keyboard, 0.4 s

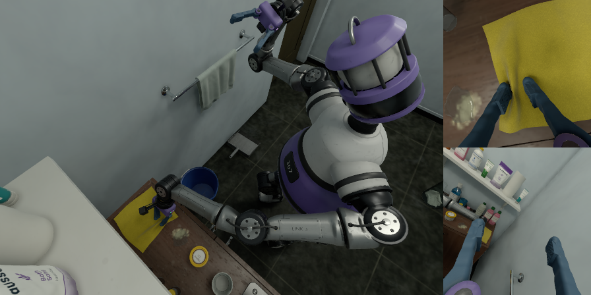R 77 384 631, -73 7 -68, -64 -42 64, 100. L -250 903 181, -30 88 -36, -77 0 64, 21. Camera 1722, 0 86 50, 100 0 0

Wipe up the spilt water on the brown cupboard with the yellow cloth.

L> d2 s2 x16
